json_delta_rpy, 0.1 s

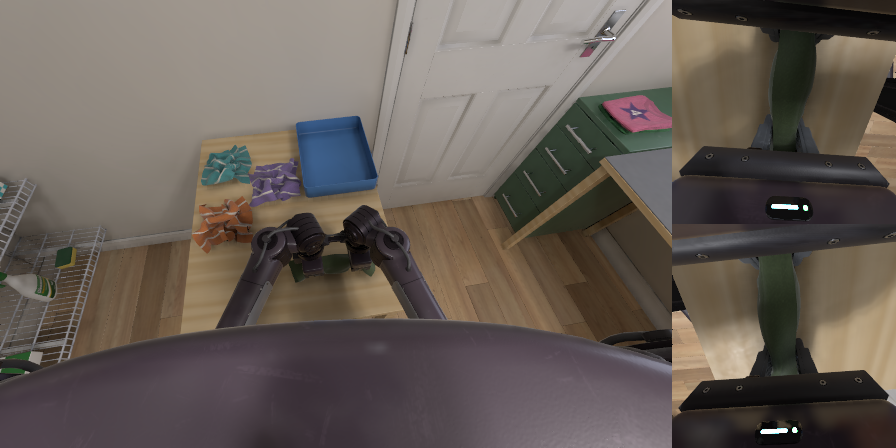R 394 -64 799, 0 3 -100, 99 11 0, 29. L 384 44 799, 1 -3 -100, -99 -11 -1, 29. Base. Camera 120 -3 1509, 49 -2 -87, -4 -100 0

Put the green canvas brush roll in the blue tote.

{"right": {"position": {"x": 1.2, "y": 0.0, "z": 6.6}, "rotation": {"roll": 0.2, "pitch": -0.4, "yaw": -0.1}, "grip": 0.25}, "left": {"position": {"x": 1.7, "y": 0.5, "z": 6.6}, "rotation": {"roll": 0.0, "pitch": -0.6, "yaw": -0.2}, "grip": 0.25}}
